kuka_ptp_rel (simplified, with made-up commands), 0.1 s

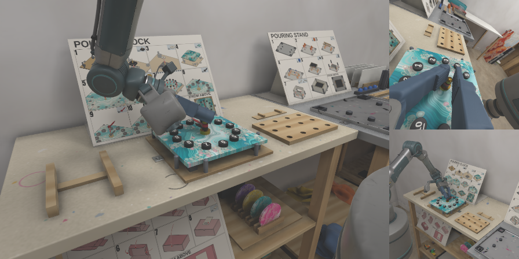R joints 6 59 87 -48 84 -38, 502 -229 73, -56 -68 -47, -81 56 16, 11. Torso joints 212. Base. Camera 175 235 280, 57 -72 -39, -79 -62 -2

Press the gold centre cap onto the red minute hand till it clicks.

PTP_REL {A1 0.00, A2 0.26, A3 -0.13, A4 -0.01, A5 -0.08, A6 0.08}
GRIP(0.0)
